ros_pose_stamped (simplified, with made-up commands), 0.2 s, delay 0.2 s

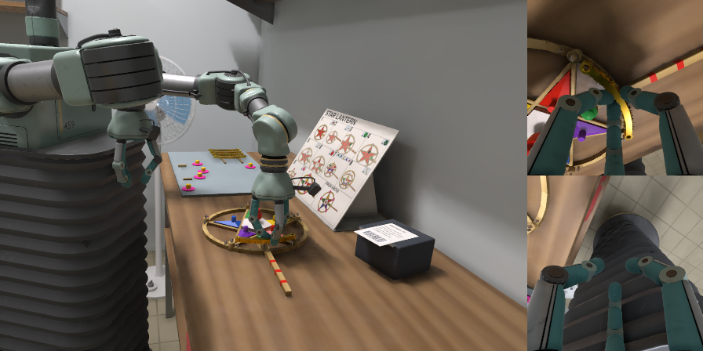R 267 -62 149, 0 0 -100, -89 -46 0, 31, tips 0 -24 147, 20 12 146, -21 12 146. L 579 -28 39, 6 -10 -99, 47 -87 12, 6, tips 0 15 146, 7 -6 144, -7 -6 143. Base. Camera 698 -838 418, -17 94 -28, 98 20 6
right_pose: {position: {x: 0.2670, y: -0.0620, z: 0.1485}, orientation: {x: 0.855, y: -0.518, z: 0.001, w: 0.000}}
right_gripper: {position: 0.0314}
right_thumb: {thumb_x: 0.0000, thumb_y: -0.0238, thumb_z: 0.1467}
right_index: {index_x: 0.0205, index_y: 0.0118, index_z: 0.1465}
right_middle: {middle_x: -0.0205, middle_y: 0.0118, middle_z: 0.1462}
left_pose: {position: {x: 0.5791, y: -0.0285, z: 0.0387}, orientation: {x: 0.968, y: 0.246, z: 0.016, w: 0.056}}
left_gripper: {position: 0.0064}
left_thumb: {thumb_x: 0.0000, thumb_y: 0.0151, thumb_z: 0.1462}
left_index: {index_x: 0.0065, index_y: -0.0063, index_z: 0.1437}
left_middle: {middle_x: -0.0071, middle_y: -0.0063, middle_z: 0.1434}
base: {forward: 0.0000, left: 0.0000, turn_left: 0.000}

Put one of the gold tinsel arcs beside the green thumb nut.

right_pose: {position: {x: 0.2671, y: -0.0619, z: 0.1485}, orientation: {x: 0.855, y: -0.518, z: 0.000, w: 0.000}}
right_index: {index_x: 0.0200, index_y: 0.0121, index_z: 0.1464}
right_middle: {middle_x: -0.0201, middle_y: 0.0119, middle_z: 0.1462}
left_pose: {position: {x: 0.5796, y: -0.0271, z: 0.0309}, orientation: {x: 0.968, y: 0.247, z: 0.005, w: 0.051}}
left_gripper: {position: 0.0000}
left_thumb: {thumb_x: 0.0000, thumb_y: 0.0079, thumb_z: 0.1430}
left_index: {index_x: 0.0041, index_y: -0.0020, index_z: 0.1415}
left_middle: {middle_x: -0.0046, middle_y: -0.0029, middle_z: 0.1414}
base: {forward: -0.0001, left: 0.0002, turn_left: 0.000}
